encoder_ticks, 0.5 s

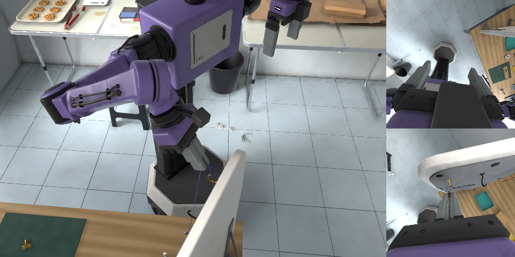R joints 111 85 103 103 61 113 -34, 490 -425 515, 48 15 -87, 31 -95 1, 5. L joints 155 -8 54 60 26 -122 92, 419 -62 607, 0 0 -100, 0 -100 0, 94. Torso joints 821. Camera 767 -715 1077, -47 46 -75, 70 71 -1
3307,3012,3222,3221,2747,3332,1662,5,3815,1962,2661,2733,2349,657,3100,94,821

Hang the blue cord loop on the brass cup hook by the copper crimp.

3296,3043,3212,3252,2764,3300,1675,6,3815,1962,2661,2733,2350,657,3100,94,821
